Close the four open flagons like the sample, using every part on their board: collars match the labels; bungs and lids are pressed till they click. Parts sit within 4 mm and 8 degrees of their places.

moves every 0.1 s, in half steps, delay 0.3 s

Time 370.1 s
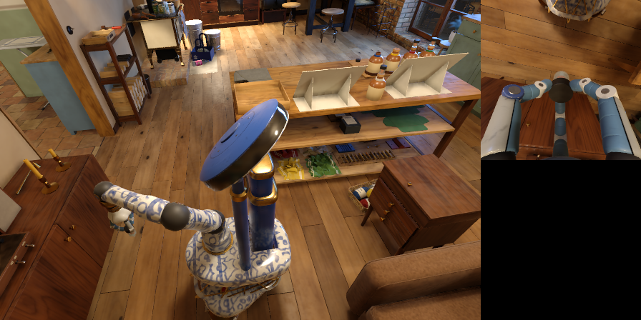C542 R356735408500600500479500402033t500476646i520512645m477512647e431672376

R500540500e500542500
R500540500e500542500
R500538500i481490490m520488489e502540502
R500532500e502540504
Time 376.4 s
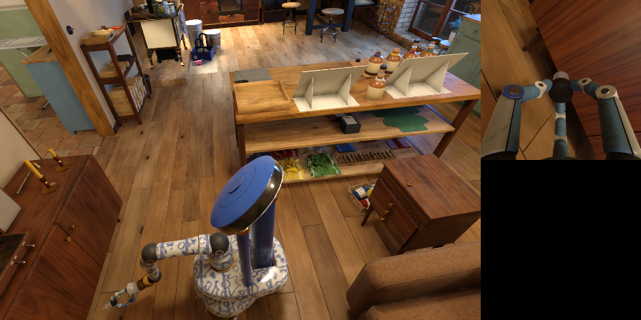C542 R294881382410516460458451576033t500476646i520512646m477512647e367792403

R517528536500520506500e504540500
R512518522500514504500e504524498
R506510512i481489490m520488490
hold
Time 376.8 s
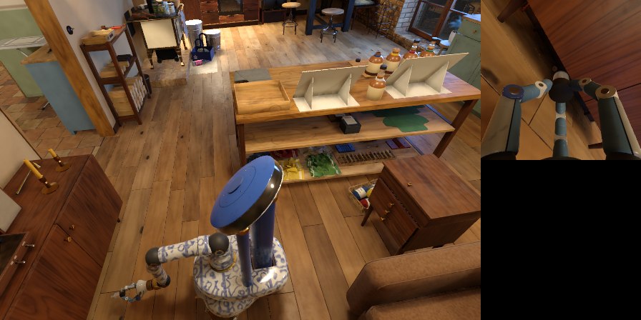C542 R298890394402510482479450584033t500476646i520512646m477512647e367803404

R500500500
hold
hold
hold
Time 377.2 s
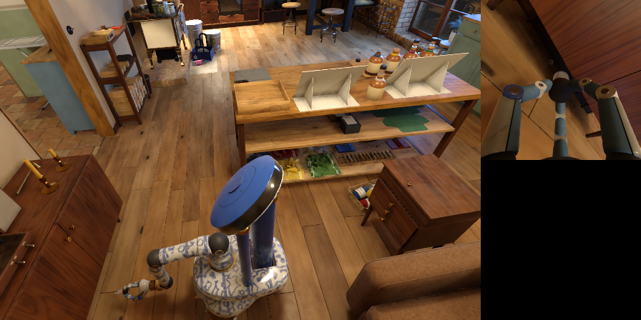C542 R299892397401508486484450585033t500476646i520513646m477512647e368805404

hold
R498498502
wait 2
R498502498
R494522498500500498500
R490544498500500496500
